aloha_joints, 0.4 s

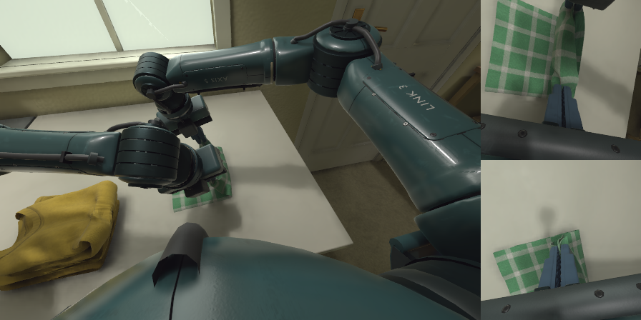R joints 98 5 -100 81 -97 93 71, 503 -3 883, 24 -25 -94, 5 -96 27, 3. L joints 89 25 -91 132 58 -82 114, 363 -9 890, 45 -28 -85, 0 -95 31, 2. Torso joints 299. Base. Head -14 48. Camera 105 -19 1224, 64 -16 -75, -24 -97 0
[1.552, 0.432, -1.581, 2.304, 1.008, -1.438, 1.984, 0.02, 1.715, 0.080, -1.742, 1.414, -1.701, 1.622, 1.243, 0.03, 0.299, 0.000, 0.000, 0.000, -0.241, 0.846]

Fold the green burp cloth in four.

[1.440, 0.635, -1.634, 2.401, 0.831, -1.280, 1.939, 0.00, 1.671, -0.070, -1.800, 1.288, -1.747, 1.631, 1.270, 0.01, 0.299, 0.000, 0.000, 0.000, -0.240, 0.846]
